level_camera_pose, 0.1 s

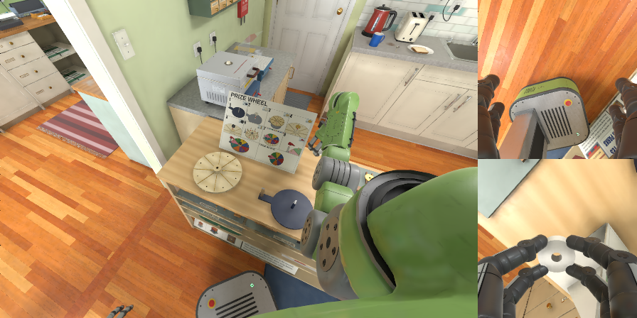R 369 638 545, 0 100 0, -91 0 -42, 19, tips 20 -18 145, 18 18 145, -18 17 145, -18 -19 146. L -437 930 -99, 0 100 0, -4 0 100, 126, tips 18 74 147, 18 -74 147, -18 -74 147, -18 74 147. Base. Head -20 52. Camera 1611, 0 79 61, 100 -1 0
R592660386500600500409500458019t500500500i500500500m500500500r500500500 L391732225500600500496500600126t500500500i500500500m500500500r500500500 B500500500 E500500

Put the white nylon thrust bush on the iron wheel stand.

R592660386500600500409500458005t499512495i500481492m500481492r500522491 B502503501
